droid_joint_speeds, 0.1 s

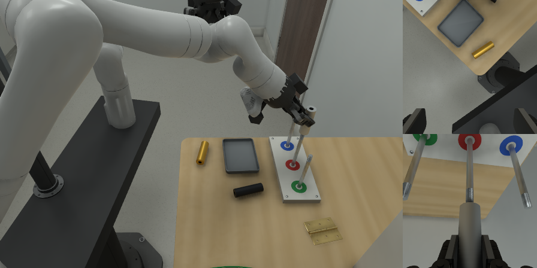R joints 41 41 -10 71 -133 -36 -59, 653 149 211, 67 23 -71, -32 95 0, 24. L joints -13 1 -16 92 -9 85 32, 387 264 327, 3 -16 -99, -57 -82 11, 85. Camera 501 -460 703, -13 71 -70, 98 18 0

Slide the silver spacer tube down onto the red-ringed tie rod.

[0.02, 0.02, 0.03, 0.04, 0.04, 0.05, -0.06, 1.00, 0.00, 0.00, 0.00, 0.00, 0.00, 0.00, 0.00, 0.00]
